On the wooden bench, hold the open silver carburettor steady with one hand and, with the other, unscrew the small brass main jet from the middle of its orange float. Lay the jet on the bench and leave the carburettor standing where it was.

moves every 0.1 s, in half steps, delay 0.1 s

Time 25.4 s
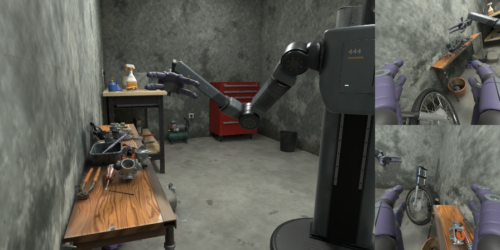C510 R487504480511507401403480488151t522413676i522587676m478587676r478413676e578545557 L621512349409507540539542582151t522588676i522412676m478412676r478588676e741547404

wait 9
R501500498t500501500i500499500m500499500r500501500 L499500502497500501500t500499500i500501500m500501500r500499500
R503506486500496504500t500509500i500491500m500491500r500509500 L491502509490500501500t500491500i500509500m500509500r500491500
R507512472501492507500t500512500i500488500m500488500r500512500 L483504518480498503500t500488500i500512500m500512500r500488500
R507520454500488512500t500511500i500489500m500489500r500511500 L475504525467498507500t500489500i500511500m500511500r500489500
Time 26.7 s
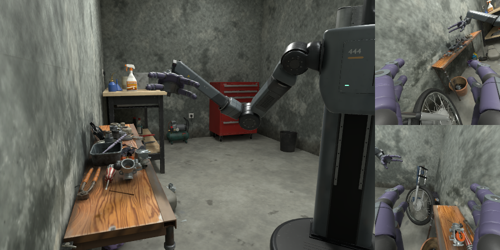C510 R488505478512507401403478486145t522418676i522582676m478582676r478418676e578545557 L620512350408508539538547579146t522582676i522418676m478418676r478582676e741548405

R510526441500484516500t500508499i500490499m500490499r500510499 L469504531457500508500t500492500i500511500m500511500r500489500
R512534424501478523500t500505500i500489500m500489500r500511500 L464506537443500508500t500495500i500511500m500511500r500489500
R514540409501472530500t500505500i500489500m500489500r500511500 L460506544433500509500t500495500i500511500m500511500r500489500
R512542404501468535500t500506500i500488500m500488500r500512500 L457506549431504510500t500494500i500511500m500511500r500489500
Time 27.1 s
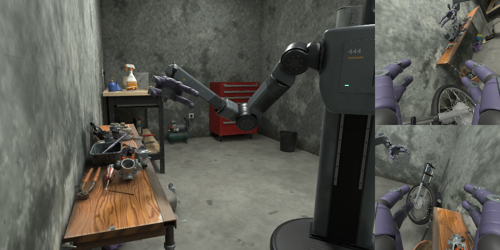C510 R490512463526510404411464472120t522429676i522568676m478568676r478432676e572545553 L613513357408517534534576556121t522572676i522432676m478432676r478568676e740549407

R508540406502466538500t500508500i500489500m500489500r500511500e434474470 L455506548429506509500t500493500i500511500m500511500r500489500
R505538412501464539500t500508500i500490500m500490500r500510500 L454506550428506506500t500492500i500511500m500511500r500489500
R503536420501464539500t500508500i500495500m500495500r500505500 L453506552429508504500t500492500i500512500m500512500r500488500
R501534428501464539500t500508500i500497500m500497500r500503500 L453506552432512504500t500491499i500512499m500512499r500488499
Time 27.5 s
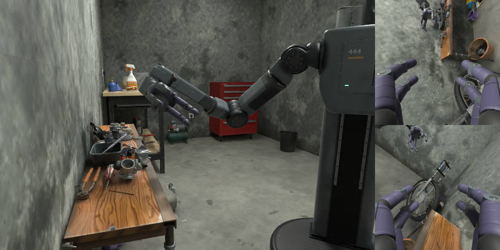C510 R493522443547521414436441451099t522437676i522555676m478555676r478445676e558540545 L602515368408528526531595505099t522563676i522445676m478445676r478555676e739550408

R498532433500464541500t500499500i500496500m500496500r500504500 L453506552433514502500t500491500i500512494m500512494r500488494
R494528440500464541500t500507500i500483499m500483499r500517499 L453504552431514501500t500491500i500512487m500512487r500488487
R492526448501464539500t500504500i500499500m500499500r500501500 L455504553431516501500t500491500i500513481m500513481r500487481
R491524454501464539500t500506500i500497500m500497500r500503500 L455504553432518499500t500489494i500511485m500511485r500489485
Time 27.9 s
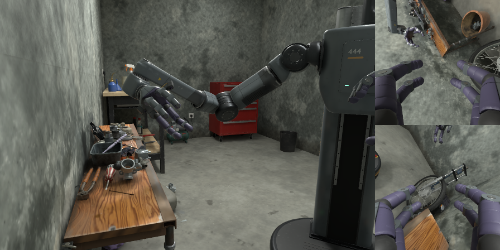C510 R492530428562540433478426436080t522445676i522545676m478545676r478455676e540527531 L590517381410540517526580446068t522551676i522463664m478463664r478537664e737547402

R490522460501464539500t500501500i500509500m500509500r500491500 L454506550436518497500t500488489i500510492m500510492r500490492
R488520464502464538500 L455506548437520495500t500488484i500510498m500510498r500490498e460486469
R486520467503464536500 L457506549438522493500t500488485i500512500m500512500r500488500e454484468
R484518471503462536500 L455506548438526493500t500490490i500511500m500511500r500489500e451478464
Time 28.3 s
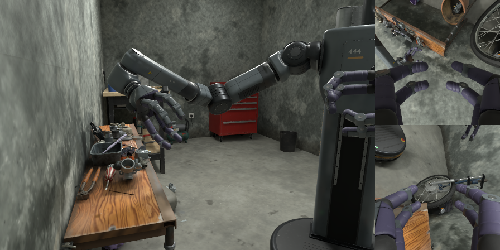C510 R490535421565556449514425435087t522446676i522552676m478552676r478448676e533520521 L582519391413549509518548414044t522537663i522474656m478474656r478526656e731545397

R485518473502460538500e477460446 L455506548437528490500t500492496i500505500m500505500r500495500e446474461
R483518477504460539500e476448461 L455506548435528489500t500494499i500504500m500504500r500496500
R480518482505460537500e477444467 L458506548436530488500t500495500
R479516488507460536500e482446467 L459506546440532485500t500492500
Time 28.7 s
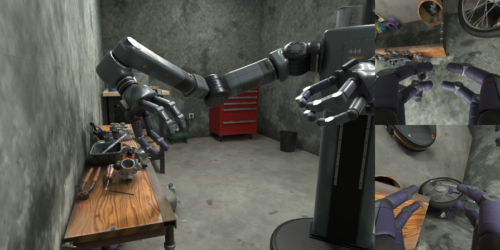C510 R486540417559575471553436444088t522446676i522553676m478553676r478447676e527511508 L572521401419558500499499400026t522526656i522482656m478482656r478518656e719539388

R477518492510458535500e488450468 L459508541441532483500
R476518498511458534500e490458469 L460508540441534483500t500494500
R474518502512458532500e494470469 L461508538443536482500t500500499i500502499m500502499r500498499
R472518505517458532500e499478470 L465508535445538479500t500498499i500505498m500505498r500495498
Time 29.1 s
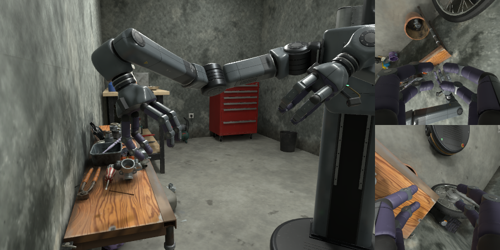C510 R480544417544590494582457463088t522446676i522553676m478553676r478447676e524500500 L562523410426566491472457415017t522519656i522483656m478483656r478517656e703529380

R470518509519458531500e499480472 L466508532445540476500t500500499i500501500m500501500r500499500
R469518515523458529500e502486476 L468508528446540477500t500497500i500503499m500503499r500497499
R465518522524458527500 L469510527449540476500t500498501i500497501m500497501r500503501
R462520527527458526500 L471510523451542473500
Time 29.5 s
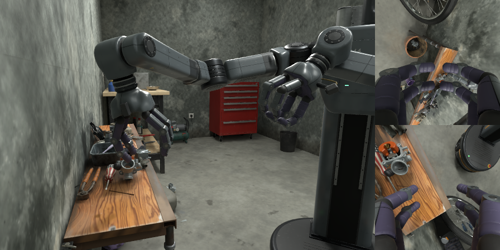C510 R472548420521596519598481488088t522446676i522553676m478553676r478447676e524495494 L555525416434573482441435452013t522518655i522486655m478486655r478514655e688515376

R460520531532460525500 L474510518451544473500
R461520533532466520500 L479510513455540473500i500499500m500499500
R465518535532472517500 L484510507463536475500
R470516534529478514500 L488508505470530479500
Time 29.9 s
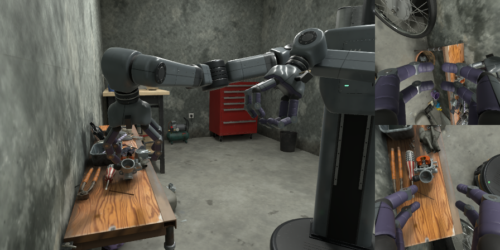C510 R461552429494589546599498517088t522446676i522553676m478553676r478447676e525496489 L550528420444579474418443502014t522517656i522483656m478483656r478517656e673497376

R475512529524484511500 L492508502476524482500
R478510524518488508500 L493506501483520486500
R483508518513490505500 L494506499489514491500
R492504510508494502500 L497502501494508494500
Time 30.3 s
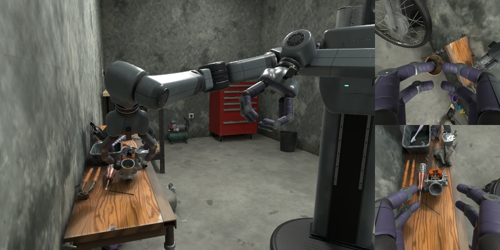C510 R455554435484581557597500526088t522446676i522553676m478553676r478447676e525497488 L548530420449581470414453522014t522517656i522483656m478483656r478517656e669492377

hold
hold
R500506504
R496516511
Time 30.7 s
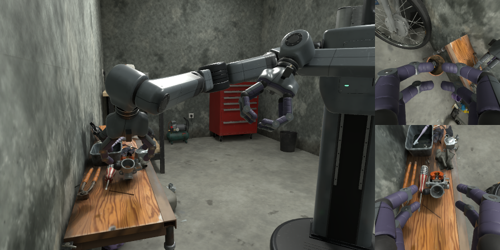C510 R455555436483579558596500528088t522446676i522553676m478553676r478447676e525498488 L548530420450581470414455525014t522517656i522483656m478483656r478517656e668491377

R493526521
R493534526
R492536527
R491534525
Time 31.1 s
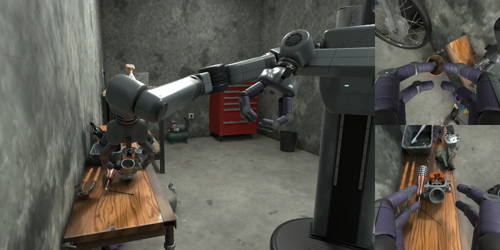C510 R453561441483579558596500528088t522446676i522553676m478553676r478447676e525499491 L548530420449581470414455525014t522517656i522483656m478483656r478517656e668491377

R494532524
R493528521t500504500i500496500m500496500r500504500
R495522518t500505500i500495500m500495500r500505500
R497518514t500505500i500495500m500495500r500505500
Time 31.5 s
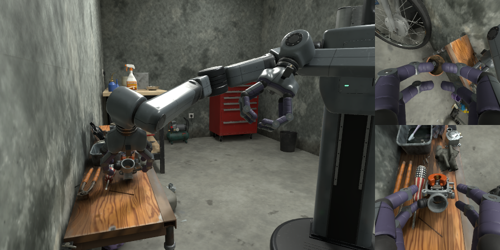C510 R451568446483579558596500528083t522449676i522551676m478551676r478449676e525501495 L548530420449581470414455524014t522517656i522483656m478483656r478517656e668491377

R497512510500498500500t500501500i500499500m500499500r500501500
R498508508t500506499i500491499m500491499r500509499
R500504504t500502500i500497500m500497500r500503500
Rt500506499i500491499m500491499r500509499
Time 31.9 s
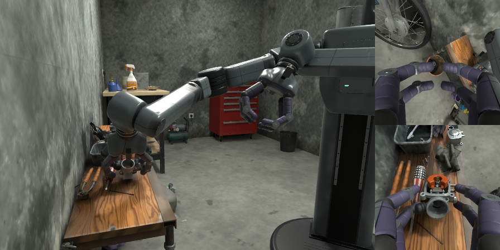C510 R451571448483579558596500528073t522453676i522546675m478546675r478454675e525502496 L548530420449581470414455524014t522517656i522483656m478483656r478517656e668491377

Rt500503501i500498501m500498501r500502501
R500500500t500505500i500495500m500495500r500505500
Rt500505501i500496501m500496501r500504501
Rt500505500i500495500m500495500r500505500
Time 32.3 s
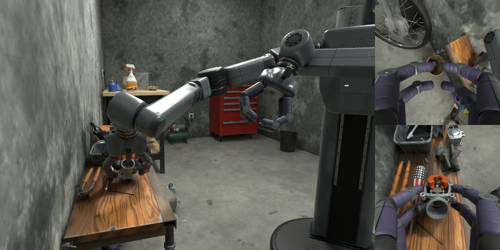C510 R451571448483579558596500528064t522458676i522541676m478541676r478459676e525502496 L548530420449581470414455524014t522517656i522483656m478483656r478517656e668491377

Rt500505500i500495500m500495500r500505500
Rt500506500i500495500m500495500r500505500
Rt500501500i500499500m500495500r500505500
Ri500501500m500495500r500505500
